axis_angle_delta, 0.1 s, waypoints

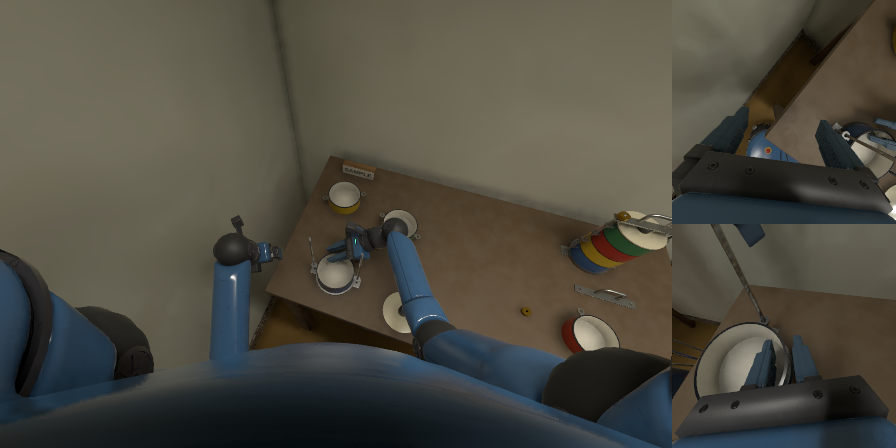R 451 44 802, -12 79 -60, 99 15 1, 26. L 396 246 867, 32 1 -95, 24 -97 7, 94. Base. Camera 97 5 1617, 50 4 -87, 7 -100 0

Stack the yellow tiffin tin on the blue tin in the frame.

right position: 0.0 -0.3 0.9; rotation: -0.12 0.98 0.12 0.2; gripper: 2.7
left position: 0.1 -0.1 0.0; rotation: -0.18 0.30 0.94 1.6; gripper: 5.4
base: 0.0 0.0 0.0
